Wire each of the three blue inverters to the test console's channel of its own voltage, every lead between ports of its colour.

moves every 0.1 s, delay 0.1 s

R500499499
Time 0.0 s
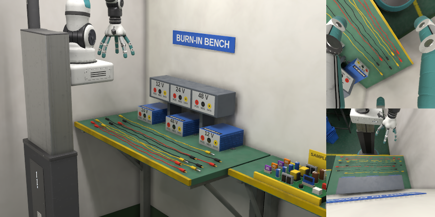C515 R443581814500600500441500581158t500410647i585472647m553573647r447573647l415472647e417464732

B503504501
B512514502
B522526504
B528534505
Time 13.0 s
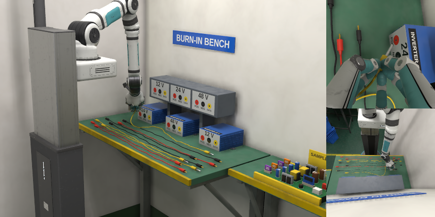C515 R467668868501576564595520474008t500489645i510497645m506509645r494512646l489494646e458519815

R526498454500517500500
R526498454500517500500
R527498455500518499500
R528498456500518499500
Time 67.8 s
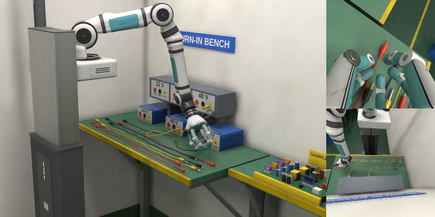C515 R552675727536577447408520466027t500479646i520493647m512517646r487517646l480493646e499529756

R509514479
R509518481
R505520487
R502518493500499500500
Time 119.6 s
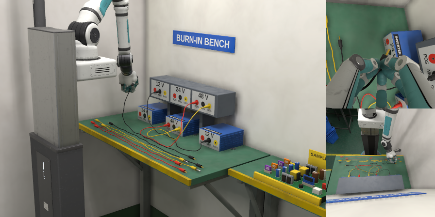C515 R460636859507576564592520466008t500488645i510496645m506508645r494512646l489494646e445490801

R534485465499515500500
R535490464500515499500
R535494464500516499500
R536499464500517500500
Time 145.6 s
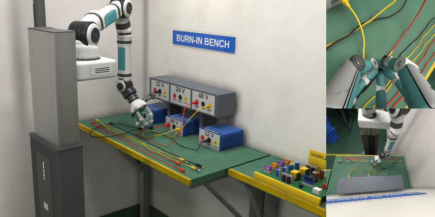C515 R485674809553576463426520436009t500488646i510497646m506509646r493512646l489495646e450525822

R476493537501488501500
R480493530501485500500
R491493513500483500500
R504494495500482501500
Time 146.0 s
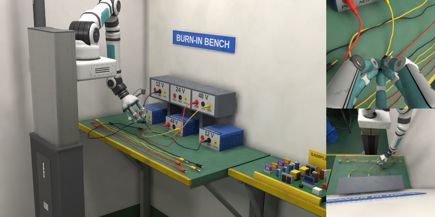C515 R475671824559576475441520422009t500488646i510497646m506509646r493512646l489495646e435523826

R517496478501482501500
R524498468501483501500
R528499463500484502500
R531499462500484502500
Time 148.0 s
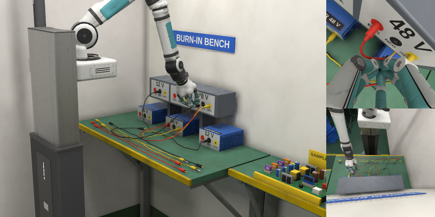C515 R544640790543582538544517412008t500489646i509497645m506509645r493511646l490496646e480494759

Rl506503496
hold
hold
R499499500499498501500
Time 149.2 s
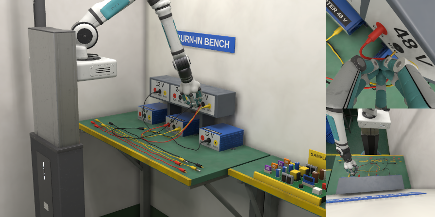C515 R544640791531588537555515418008t500489646i509497645m506509645r493511646l490496646e480494759

hold
hold
R500500500501501499500
R501500500501501498500
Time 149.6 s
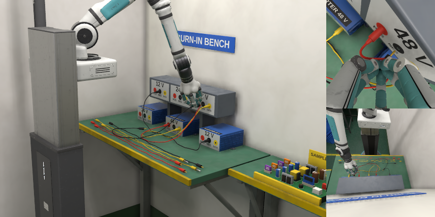C515 R545640792531588537555515418007t500489646i509497646m506509646r493511646l490496646e480494759

R502500501
R503499503501500499500
R503499504503503498500
R504500504506505495500l507503497
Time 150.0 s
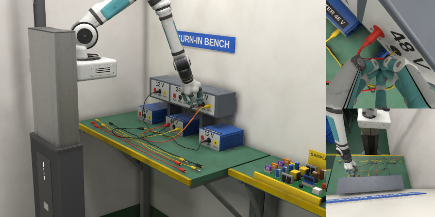C515 R546641793533586538554515417007t500489646i509497646m506509646r493511646l490496646e481495759

R504500503508507493500
R505498503508508492500r504494496
R507497503505506493500t500504498i494502497l507503496
R508496504
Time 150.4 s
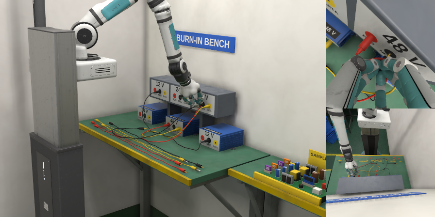C515 R548641794545579542547519414008t500489646i509497646m505509645r492511647l489495647e482497759

R508495505
R509495506501500499500
R509496506
R509497506
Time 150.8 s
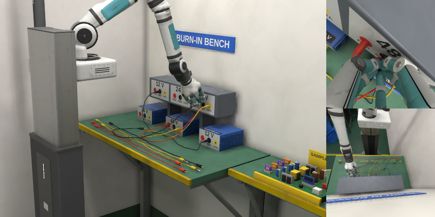C515 R550639795547578542546519413008t500489646i509497646m505509645r492511646l488495647e482497760

hold
R508497505
hold
R501501500500500500500
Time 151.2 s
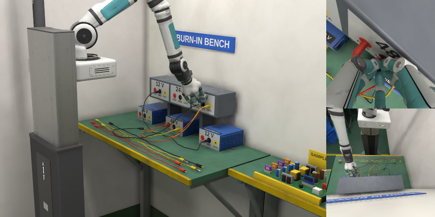C515 R550639795546578542546519413008t500489646i509498646m504509645r490512647l486495648e482497760

hold
R501500501
hold
hold
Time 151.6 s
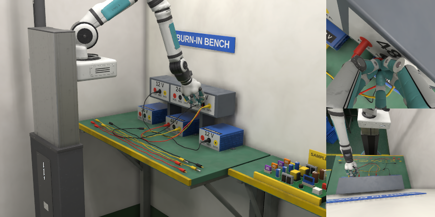C515 R550639795546579541546519413008t500489646i509497646m505509645r492512646l488495647e482496760

R505498503502500498500
R507497504r505493496
R510497506502499498500
R511496507
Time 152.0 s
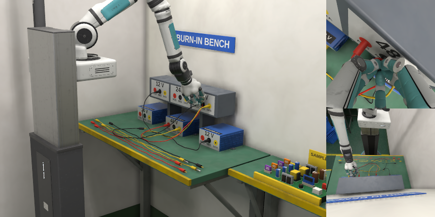C515 R550639795546578542546519413008t500489646i509497646m504509645r490512647l487495647e482497760

hold
hold
hold
R508499505t500502499i495501497m500496498r507494496l510503495
R505500503t500497500i502499499m503501500r504498498l504501497
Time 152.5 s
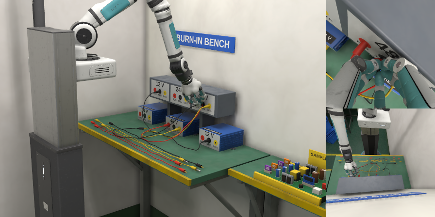C515 R550639795546578542546520414009t500489646i509498646m504509645r489512647l485495648e482497760

R503502502t500492501i509497501m507506501r500503499l497499498
R501502500t500490501i511496501m508508502r499505500l495498499
R497502498t500491501r498506500l494498500
R493500495t500494500i509497502
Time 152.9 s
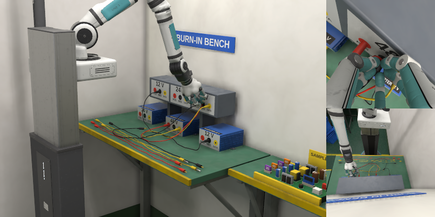C515 R550639796547577543547520414018t500483646i512496645m509513646r489514646l484494646e483497760

R489492494500501500500t500496500i508497502r499502500
R484484494500504500500i504499501l499500500
R477480498500509500500i500500501r500499500l501501500
R472481505500513500500i499500500
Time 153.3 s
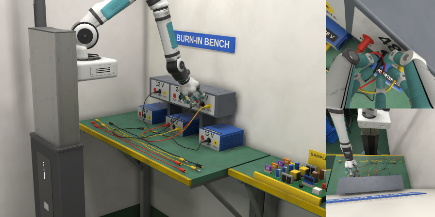C515 R546636793548577542544520413028t500477646i521493647m512517647r487518647l479493647e480493759

R471486512500515500500i498500499m499498499r501499499l502501499
R472491516500515500500t500504499i494502497m496494497r504495497l506502497
R471493519501515500500t500505498i492503496m495492496r505493496l508502496
R470494521501516499500i494502497
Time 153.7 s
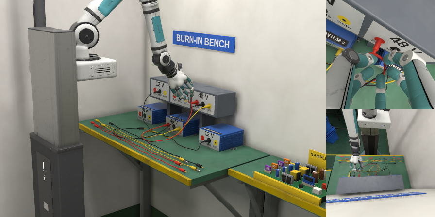C515 R534630798556577531525520405025t500478646i519494646m511515646r488516646l482494646e469485766

R469496523500516500500t500499501i503499502m504504502r497504502l496499502
R469497525500515500500i506498503m505507503
R467498526500515500500l494498503
R466498527500515500500
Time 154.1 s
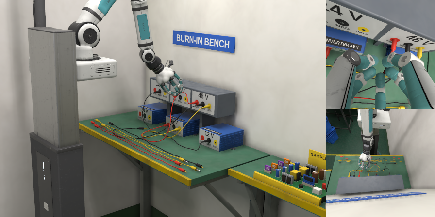C515 R521628808562576517503520402023t500480646i518494646m511515646r489515645l483494645e459483779

R465499528500515500500m500501500
R464502530500516500500
R462504531501516500500
R462506532501516500500
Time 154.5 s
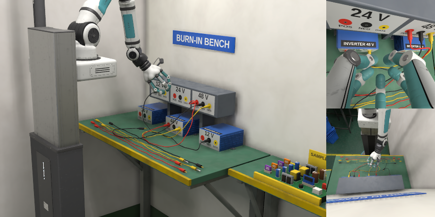C515 R505629821565576503480520404027t500479646i520494646m512517647r487517646l481493647e447484793

R462509531500516501500
R463513531500516501500
R464516531501516500500
R466521530501516500500
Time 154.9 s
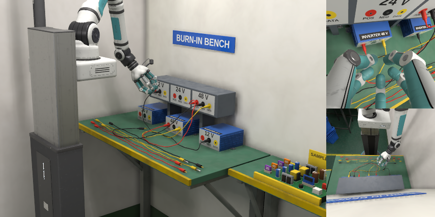C515 R488633836564576487458520412027t500479646i520494646m512517647r487517646l481493647e436491806

R467526528500515501500
R470530526500514501500
R474534524501514501500
R478538522501513500500
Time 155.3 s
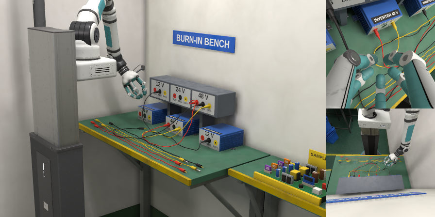C515 R474644849559576473439520424027t500479646i520494646m512517647r487517646l481493647e428506819

R481541519500512500500
R484542515500510501500
R488540512501508501500
R493533508501506500500
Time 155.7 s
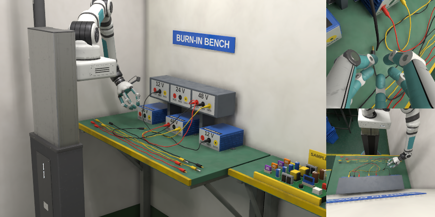C515 R465663858553576462425520436027t500479646i520494646m512517647r487517646l481493647e425527829

R496524504501504500500
R497513501501503500500
R499504500
hold
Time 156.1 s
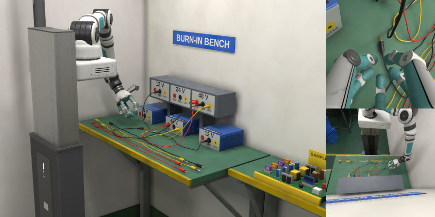C515 R462674860550576459421520442027t500479646i520494646m512517647r487517646l480493647e425539832

R500499498
hold
hold
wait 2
R500498498
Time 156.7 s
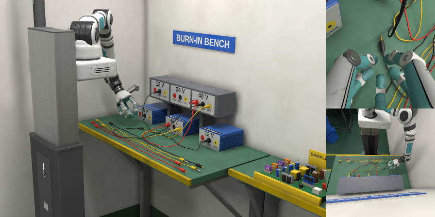C515 R462674860550577459421521442027t500479646i520494646m512517647r487517646l480493647e425540832

hold
hold
R498492503
R496484508
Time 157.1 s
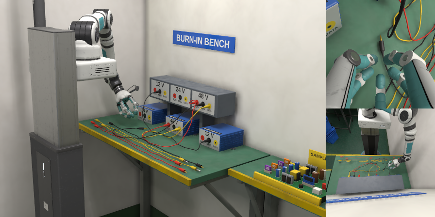C515 R462674860550577459421521442027t500479646i520494646m512517647r487517646l480493647e425539832

R494477513
R492472516
R491466519
R490465519
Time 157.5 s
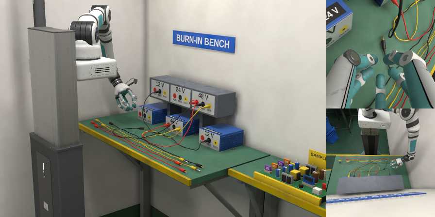C515 R459663867550577459421521442027t500479646i520494646m512517647r487517646l480493647e423534831

R491467518
R492472515
R494478512
R496484508
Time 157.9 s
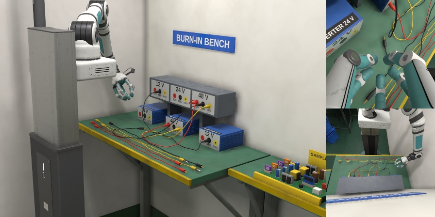C515 R455650875550577459421521442027t500479646i520494646m512517647r487517646l480493647e420528830

R498492503
hold
R500499498
hold
hold
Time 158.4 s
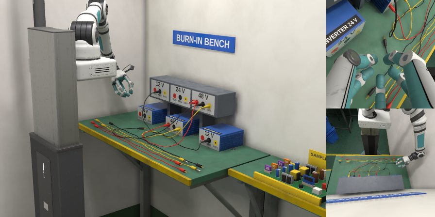C515 R455647877550577459421521442027t500479646i520494646m512517647r487517646l480493647e419527830

hold
R499504492500496500500
R498511485500492500500
R496517477500488500500
R495520472500485500500
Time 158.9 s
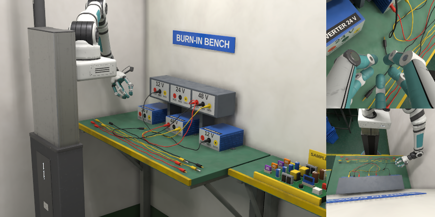C515 R454650874552576462424520438027t500479646i520494646m512517647r487517646l480493647e419526830

R496523470500483500500
R499525471500482500500
R502525473500482500500
R505525475500482500500
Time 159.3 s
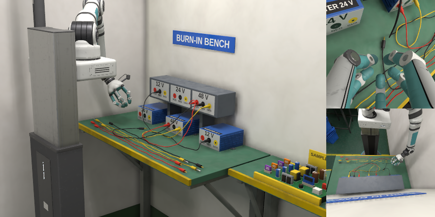C515 R453660862560576476442520421027t500479646i520493646m512517647r487517646l480493647e415523829

R508524479500483500500
R509521482500485501500
R508516487501488501500
R507510492501492500500
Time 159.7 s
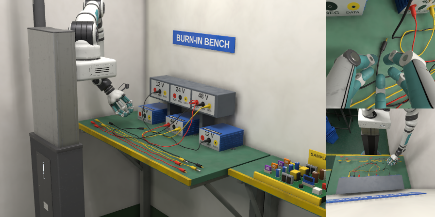C515 R457671854564576491464519409027t500479646i520494646m512517647r487517646l480493647e416526830

R504505495500496500500
hold
hold
hold
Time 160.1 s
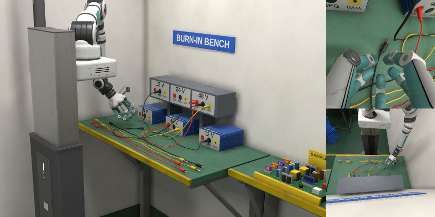C515 R459675852564577497472520406027t500479646i520494646m512517647r487517646l480493647e418527830

R496492501
R491484504
R486476506
R483471508
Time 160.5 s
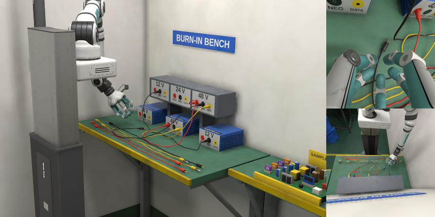C515 R456670854564577497472520406027t500479646i520494646m512517647r487517646l480493647e416524829

R481467510
R480465510
R481467510
R483472508
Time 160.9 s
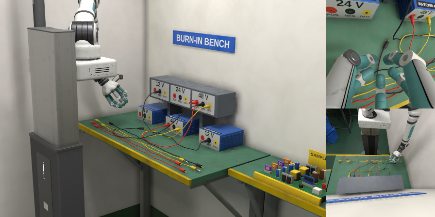C515 R447656858564577497472520406027t500479646i520494646m512517647r487517646l480493647e410513825

R487478505
R492484503
R496492501
hold
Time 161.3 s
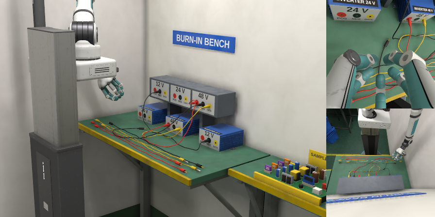C515 R442647861564577497471520406027t500479646i520494646m512517647r487517646l480493647e407506821

hold
hold
hold
R508501494
R516504489
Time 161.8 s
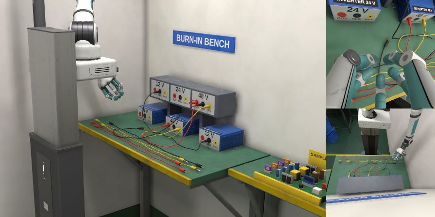C515 R442647861564577497471520406027t500479646i520494646m512517647r487517646l480493647e407506821

R523511486
R527518485
R530526485
R530531487
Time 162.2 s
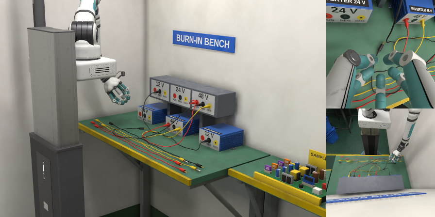C515 R453654855564577497471520406027t500479646i520494646m512517647r487517646l480493647e413509823

R528534490
R526536491
R524538492
R521539493
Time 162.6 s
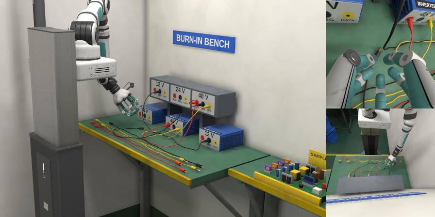C515 R466670851564577496471519406027t500479646i520494646m512517647r487517646l480493647e422521828

R517535495
R512530497
R507522498
R502515498t500501500i499500500m499499500r501499500l502501500
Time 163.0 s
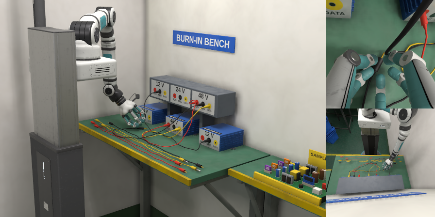C515 R473685850564577496471519406027t500479646i520494646m512517647r487517646l480493647e429536831

R500507498t500505500i495502500m497496500r503497500l505502500
R499502499t500508500i492503500m495493500r505494500
R498502499t500505500i495502500m497496500r502497501l504502500
Rt500505500i495502500m497495500r498501501l499501500
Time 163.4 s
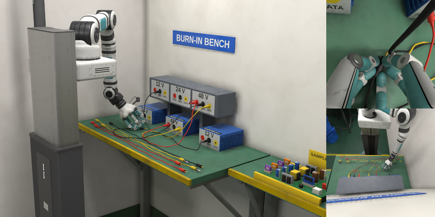C515 R473689850564577497471520406016t500485647i515495647m509513647r492514646l485494647e429540832

R499501499t500502499i497501498m498497498r500497499l502502499
R499501498t500505498i492502496m495493496r502493497l507504497
R499497498t500505498i492502496m495494496r503492497l507504497
R499493498t500504498i494502497
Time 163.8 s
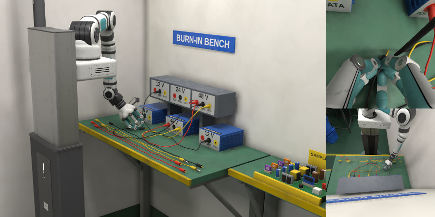C515 R472689850564577497471520406009t500488646i511496645m507509645r494513645l488494646e429541832

R500488499t500504498i495502497m497495497r502493497l506504496
R500485499i495502497
R500483499
R500484498500501500500l506504497
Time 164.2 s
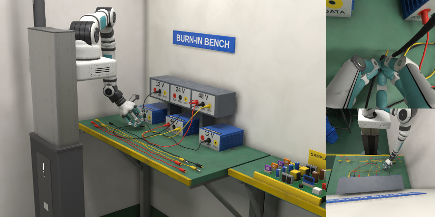C515 R472684850564577497471520406008t500489646i510497645m506508645r494512646l489495645e429537831

R500489499
hold
hold
hold
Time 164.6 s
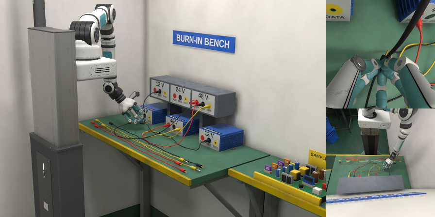C515 R472681850564577496471520406008t500489646i510497645m506508645r494512646l489495646e429533830

R502489495500499499500
R505478491500497499500
R509468487500496500500
R511461484500496500500
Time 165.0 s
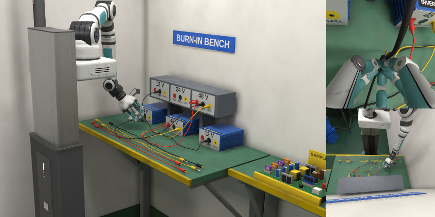C515 R474674847565576498474520406008t500489646i510497645m506508645r494512646l489495646e429528829

R512455483500495500500
R512452483500494499500
R513452484500493498500
R513452484500491498500
